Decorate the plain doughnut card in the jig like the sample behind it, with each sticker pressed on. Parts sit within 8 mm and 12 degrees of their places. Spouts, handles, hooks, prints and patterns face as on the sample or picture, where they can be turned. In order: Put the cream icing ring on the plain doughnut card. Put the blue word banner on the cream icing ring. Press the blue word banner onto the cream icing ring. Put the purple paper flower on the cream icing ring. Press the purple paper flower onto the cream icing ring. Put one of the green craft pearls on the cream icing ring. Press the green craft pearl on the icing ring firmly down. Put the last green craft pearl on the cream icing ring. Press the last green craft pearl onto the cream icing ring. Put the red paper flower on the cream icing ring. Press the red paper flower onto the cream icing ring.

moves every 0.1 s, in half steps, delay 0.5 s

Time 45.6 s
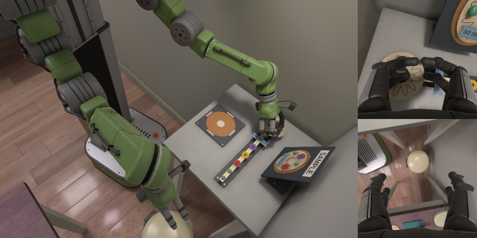C557 R500656286511599499559493420126t518426647i518574647m482574647r482426647e444615343 L604678353538580453438484423006t518515629i518492627m482478631r482520631e516618424

L499494502m500511494r500488494
L499492502m500512494r500487494
L499492502m500513493r500486493
L499492502r500485492
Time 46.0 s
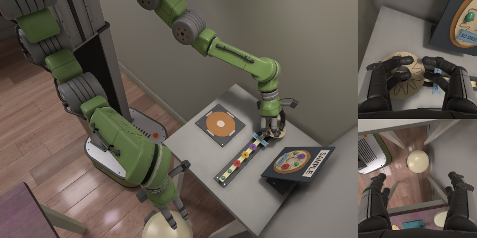C557 R500656286511599499559493420126t518426647i518574647m482574647r482426647e444615343 L605678353534579449438478425015t518516631i518485631m482480633r482521633e517618425

L499492502m500514492r500484491
L499492502m500514491
L501492503m500515490r500483490
L500492504m500516490r500482490
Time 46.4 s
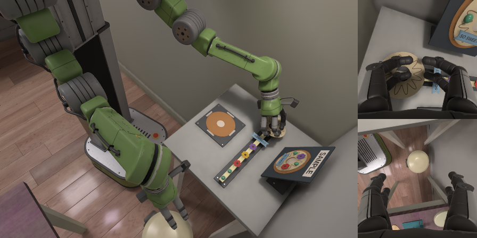C557 R500656286511599499559493420126t518426647i518574647m482574647r482426647e444615343 L605677353534579449439477424016t518516631i518484631m482480633r482521633e518617425

Lm500517490r500482490
L499498502m500518489r500481489
hold
Lm500519488r500480488
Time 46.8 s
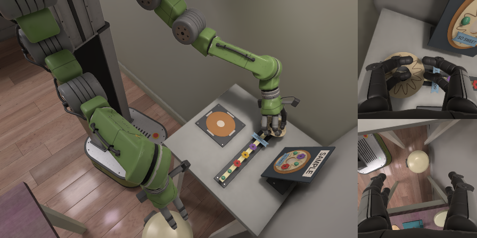C557 R500656286511599499559493420126t518426647i518574647m482574647r482426647e444615343 L605676353534579449439477424016t518516631i518484631m482480633r482521633e517617425

Lt500504499i500496500m500516488r500483488
L499494502t500505499i500495500m500515488r500484488
L498492503
L500490504501500498500t500502500m500516489r500485490
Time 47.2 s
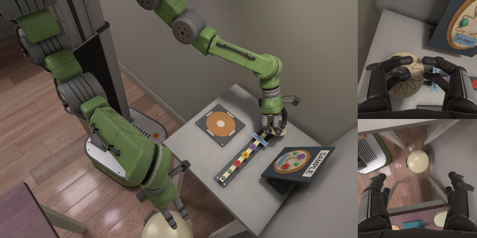C557 R500656286511599499559493420126t518426647i518574647m482574647r482426647e444615343 L605675353534579449439477424016t518516631i518484631m482479632r482521632e518617426

L501490503505500496500
L499488502509500494500
L496488500511500490500m500517490r500486492e493504493
L495488497515500488500e490506489
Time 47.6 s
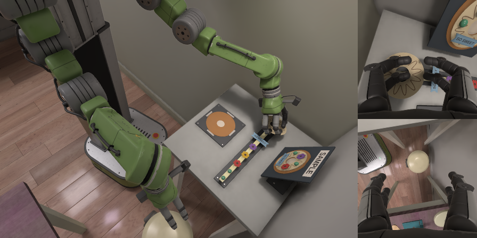C557 R500656286511599499559493420126t518426647i518574647m482574647r482426647e444615343 L605674353534579449439477424023t518520630i518481631m482478631r482520630e518617425

L497490498517500485500m500517490
L497492498516500486500
L496496500513500491500m500517491r500486493
hold
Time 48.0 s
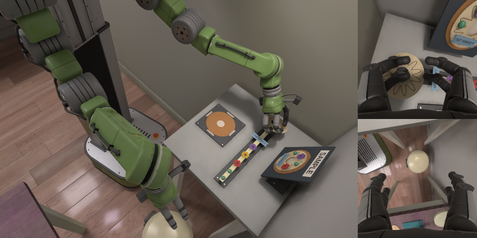C557 R500656286511599499559493420126t518426647i518574647m482574647r482426647e444615343 L605672354537580452438483424026t518521630i518479631m482478630r482520629e517617425

L499498502501500498500m500518491
hold
Lr500485493
Lm500517492r500485493
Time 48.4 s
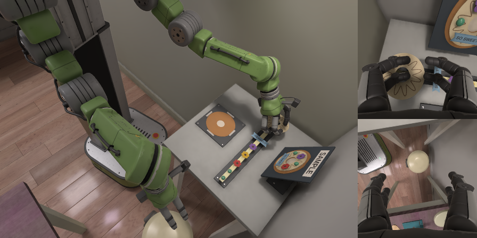C557 R500656286511599499559493420126t518426647i518574647m482574647r482426647e444615343 L605671353545581461437498423026t518521630i518479631m482478630r482521629e514618423

Lm500517492
hold
L496498502
L486498503m500517492
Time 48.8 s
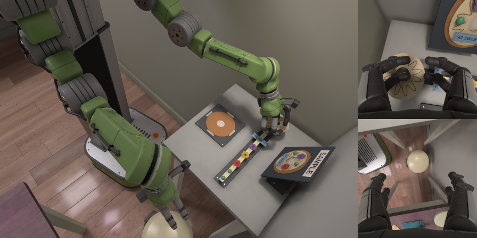C557 R500656286511599499559493420126t518426647i518574647m482574647r482426647e444615343 L605671353546581463437500423026t518521630i518479631m482479629r482521630e514618423

L471498505
L446498506m500516493
L426496508r500484492
L411496510
L404496510
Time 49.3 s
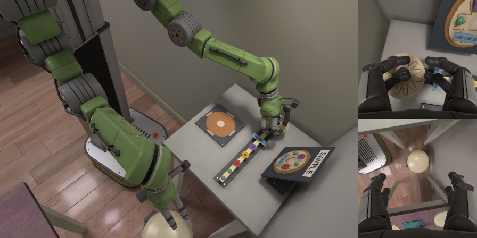C557 R500656286511599499559493420126t518426647i518574647m482574647r482426647e444615343 L605671353546581463437500423026t518521630i518479631m482480630r482522631e514618423

L403500512
L403506512r500483492
L404518510500498500500
L408528511502496501500m500515492
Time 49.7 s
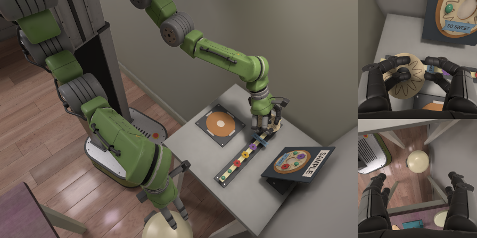C557 R500656286511599499559493420126t518426647i518574647m482574647r482426647e444615343 L594671354546581463437500423026t518521630i518479631m482480631r482522631e505622427

L421538509
L436544507500498500500
L464544505
L486536503
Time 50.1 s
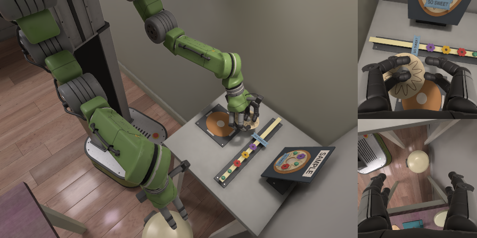C557 R500656286511599499559493420126t518426647i518574647m482574647r482426647e444615343 L573671356546581463437500422026t518521630i518479631m482480631r482522631e491626435

L499524502
L500514500m500515491
L499506502
hold
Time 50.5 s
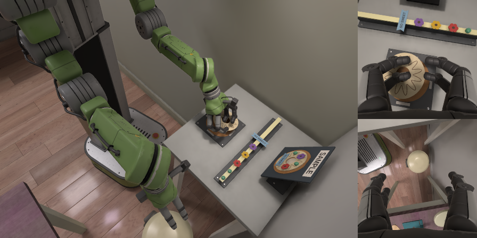C557 R500656286511599499559493420126t518426647i518574647m482574647r482426647e444615343 L556678358547581464439501421026t518521630i518479631m482479631r482521631e481628443

hold
L499500502
Lt500502501i500497500m500512492r500486493
Lt500507500i500493500m500507493r500491494
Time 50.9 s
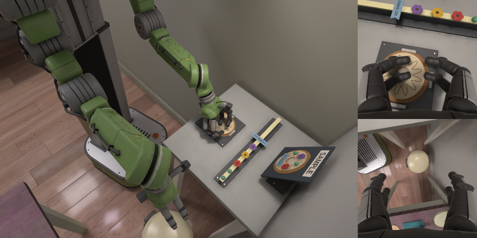C557 R500656286511599499559493420126t518426647i518574647m482574647r482426647e445615343 L555684358547581464439501421026t518521630i518479631m482479631r482521631e481629444

Lm500506493r500493494
Lm500505494r500494495
Lm500504496r500496496
Lm500503497r500497497
Lm500502498r500498498
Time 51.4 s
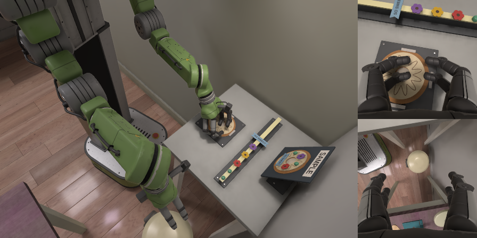C557 R500656286511599499559493420126t518426647i518574647m482574647r482426647e444615343 L555685358547581464439500421027t518522631i518479631m482479631r482521631e481629444

Lm500501499r500500499
Lm500500501r500501500
Lm500499502r500502501
Lm500497503r500504502
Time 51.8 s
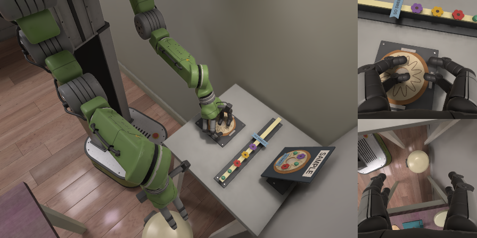C557 R500656286511599499559493420126t518426647i518574647m482574647r482426647e444615343 L555685358547581464439500421040t518528630i518473631m482478627r482521628e481629444

Lm500495503r500506503
hold
Lm500497501
Lm500498501
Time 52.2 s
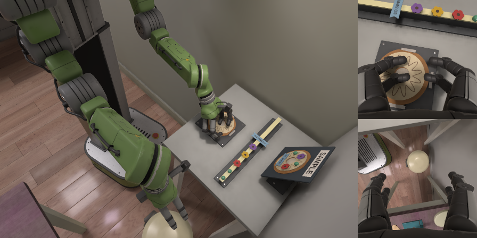C557 R500656286511599499559493420126t518426647i518574647m482574647r482426647e444615343 L555685358547581464439500421040t518528630i518472631m482478627r482521627e481629444

hold
hold
L501492506
L505486508
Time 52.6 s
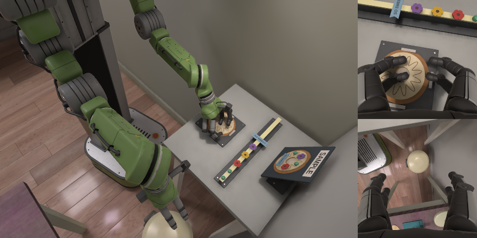C557 R500656286511599499559493420126t518426647i518574647m482574647r482426647e444615343 L555685358547581464439500421040t518528630i518472631m482474630r482526630e481629444

L511488516
L518492523
L522498528
L521502527
L513508517
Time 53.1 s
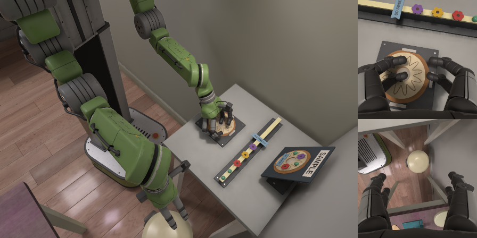C557 R500656286511599499559493420126t518426647i518574647m482574647r482426647e444615343 L555684359547581464439500421040t518528630i518472631m482472631r482527630e481629444

L503512507
L499514502
L496518502
L496518502
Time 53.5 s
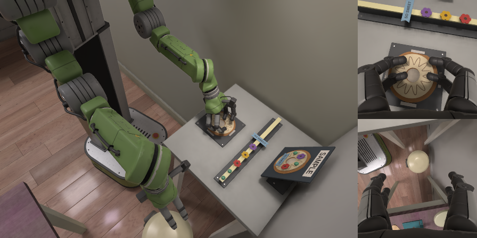C557 R500656286511599499559493420126t518426647i518574647m482574647r482426647e444615343 L559683364547581464439500421040t518528630i518472631m482472631r482527630e480629445

Lr500501501
hold
Lm500499503
L495514504499500502500t500502500i500498500m500497503r500504502
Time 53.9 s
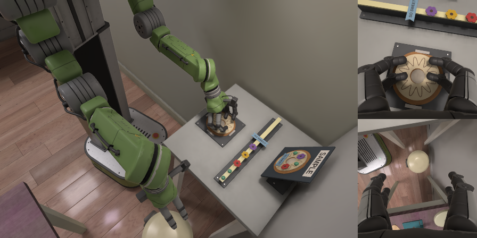C557 R500656286511599499559493420126t518426647i518574647m482574647r482426647e445615343 L560684365547580464439501421040t518528630i518472631m482472629r482527630e480629446

L495498504m500496504
L500480500r500505502
L524464484499502502500r500502501
L551456468501506503500m500499500r500500499
L570464457504510505500m500501498r500499499
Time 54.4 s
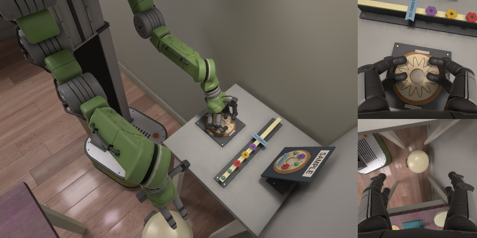C557 R500656286511599499559493420126t518426647i518574647m482574647r482426647e445615343 L560684365547581464439501421040t518528630i518472631m482472629r482527629e481629445

L579474450505512503500
L583476446505512503500
L582478448504510505500
L578486452502510504500
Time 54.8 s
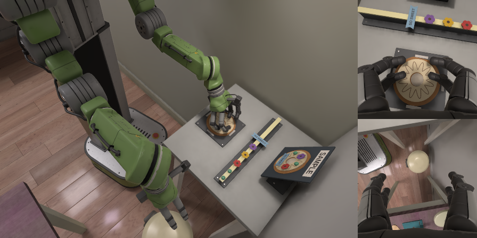C557 R500656286511599499559493420126t518426647i518574647m482574647r482426647e445615343 L564679362545581464438500422044t518530630i518471631m482469632r482531632e482628444

L569498458502510504500
L542514474
L515526491
L502522501
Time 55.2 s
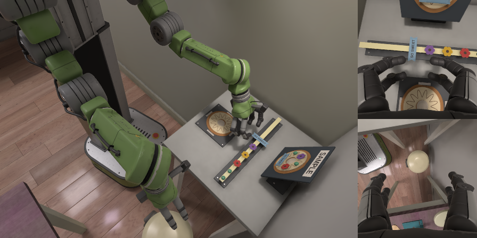C557 R500656286511599499559493420126t518426647i518574647m482574647r482426647e444615343 L581674351539584463431500427044t518530630i518470631m482470631r482530631e498623429

L499506502
hold
hold
hold
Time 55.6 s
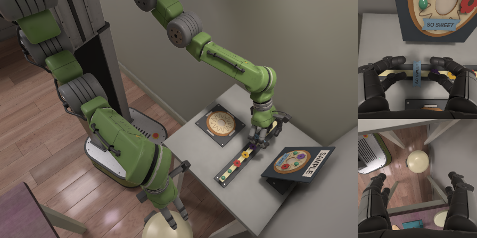C557 R500656286511599499559493420126t518426647i518574647m482574647r482426647e444615343 L593675343535586463427500431044t518530630i518470631m482470631r482530631e513615418

L498504503t500496500i500503500m500503500r500497500
L495510504t500490500i500509500m500508500r500492500
L495510504t500488500i500512500m500512500r500488500
L496508502t500490500i500512500m500512500r500488500
L499506502t500494500i500505500m500510500r500489500
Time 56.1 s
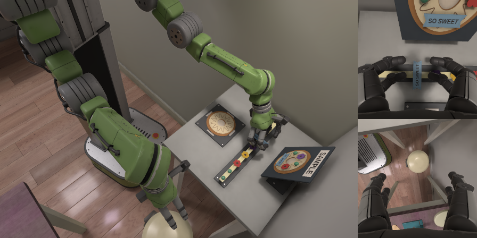C557 R500656286511599499559493420126t518426647i518574647m482574647r482426647e444615343 L594677343535586462427500431044t518530630i518470631m482470631r482530631e514616418

Lt500495500i500506500m500505500r500495500
L499500502t500506500i500502499m500501500
Lt500504499i500507497m500505498r500496498
Lt500502498i500506497m500506497r500495497
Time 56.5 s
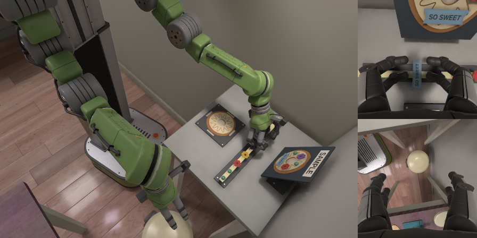C557 R500656286511599499559493420126t518426647i518574647m482574647r482426647e444615343 L593679343536586462427500431028t518522630i518477631m482476631r482524631e513616418

Lt500497499i500507498m500507498r500493498
Lm500507497r500493497
hold
hold
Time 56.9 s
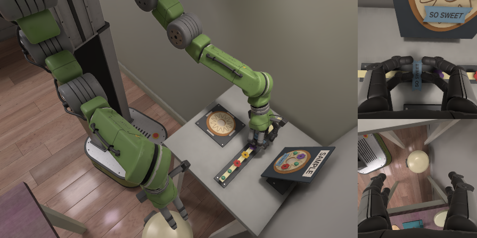C557 R500656286511599499559493420126t518426647i518574647m482574647r482426647e444615343 L593680343536586463427500431015t518516631i518485631m482485631r482515631e513616418

hold
L501500503498500503500
L500500504493500507500
L500498504493500507500r500493497
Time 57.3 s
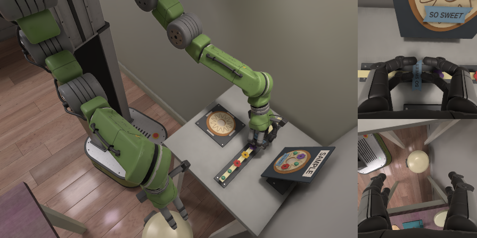C557 R500656286511599499559493420126t518426647i518574647m482574647r482426647e444615343 L593680343535586463427500431009t518517629i518492628m482485631r482515631e513616418

L501500503494500506500
L501500503495500504500m500507497
L499498502496500502500
L497496501t500497502i500494503m500499502r500501501
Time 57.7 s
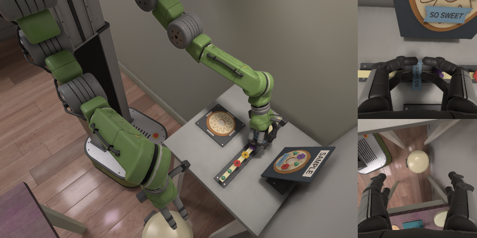C557 R500656286511599499559493420126t518426647i518574647m482574647r482426647e444615343 L593680343534586462427498431008t518517629i518493628m482485631r482515631e514616418

L497494501502500497500t500497501m500498502r500502501
L497494501503500495500t500497501r500502501
L499494502506500494500
L499492502507500493500
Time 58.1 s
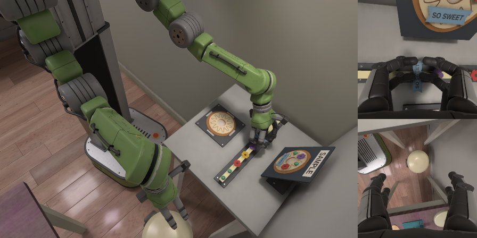C557 R500656286511599499559493420126t518426647i518574647m482574647r482426647e444615343 L593680343530586458428492432008t518517629i518493628m482488629r482512630e515616419

L497488501506500494500
L497492501502500497500m500502499r500498499
hold
hold
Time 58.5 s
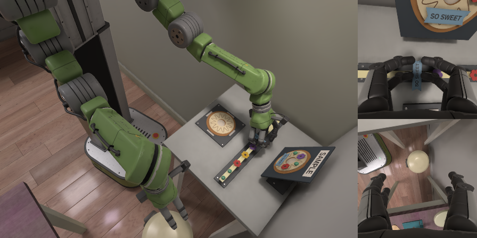C557 R500656286511599499559493420126t518426647i518574647m482574647r482426647e444615343 L593679343532586459427495431010t518514631i518488631m482485632r482515632e514616419

Lm500503499r500497498
L496492502
L491482506m500503498r500496498
Re501498498 L483480513501510498500m500504498e490512512
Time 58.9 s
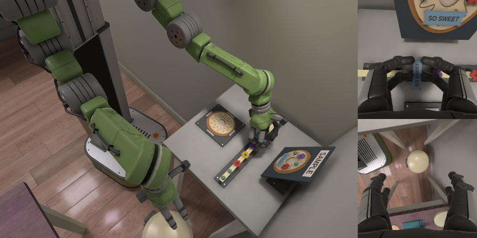C557 R500656286511599499559493420126t518426647i518574647m482574647r482426647e444615343 L593678343535586462427500431010t518513631i518487631m482485632r482515632e513616418

L473488516500528500500r500496498
L464496520500544500500m500504498
L453500525500552500500m500504498r500496498
L446502530500556500500
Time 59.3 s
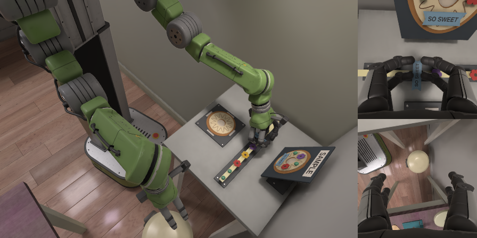C557 R500656286511599499559493420126t518426647i518574647m482574647r482426647e444615343 L593677343535586462427500431010t518513631i518487631m482485632r482515631e513616418

L443502530500558500500m500504498
L444502533499556502500
L444502533499556502500m500504498
L443502535502558501500
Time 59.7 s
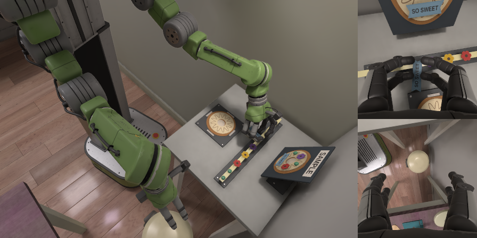C557 R500656286511599499559493420126t518426647i518574647m482574647r482426647e444615343 L586675347526586455413500450010t518513631i518487631m482486631r482514631e510619423

L443502535502558501500
L443502535499558502500
L444502536499556502500
L446502537502556501500
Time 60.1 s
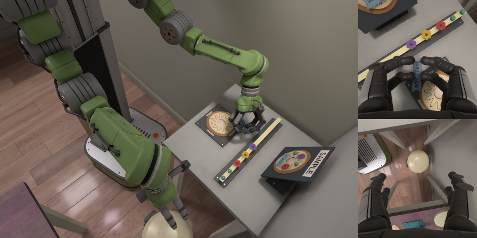C557 R500656286511599499559493420126t518426647i518574647m482574647r482426647e444615343 L574675353506586448401501490010t518513631i518487631m482487631r482513631e506621429

L446504537502558501500
L453508534501552503500
L459516528501542503500
L470526521502528501500
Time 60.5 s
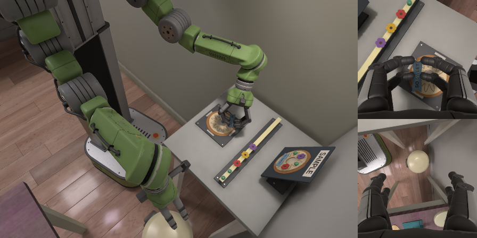C557 R500656286511599499559493420126t518426647i518574647m482574647r482426647e444615343 L561676360484586451405501532010t518513631i518487631m482487630r482513630e505622432

L484534511m500502499
L495530504
L499520502500500500500
L499510502r500496499
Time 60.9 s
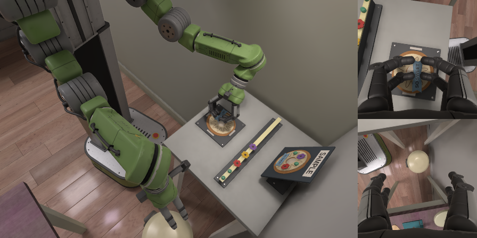C557 R500656286511599499559493420126t518426647i518574647m482574647r482426647e444615343 L550677368466586461425501566010t518513631i518487631m482487630r482513630e505621433

hold
L499500502
Lm500502499
Lr500497499
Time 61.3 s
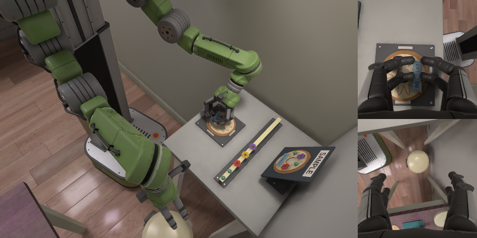C557 R500656286511599499559493420126t518426647i518574647m482574647r482426647e444615343 L547684370463586464431500572010t518513631i518487631m482487630r482513630e504623433

Lt500505500i500494500m500496499r500503499
Lt500508500i500492500m500492499r500507499
Lm500491499r500509499
Lm500493500
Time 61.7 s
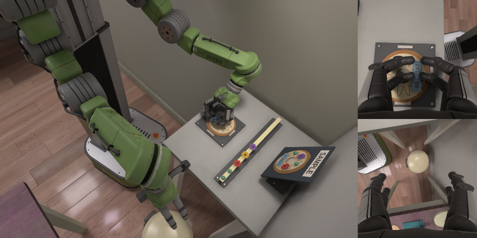C557 R500656286511599499559493420126t518426647i518574647m482574647r482426647e444615343 L547685370463586464431500572010t518513631i518487631m482487630r482512631e504623433

Lr500504501
Lm500500501r500501501
hold
hold
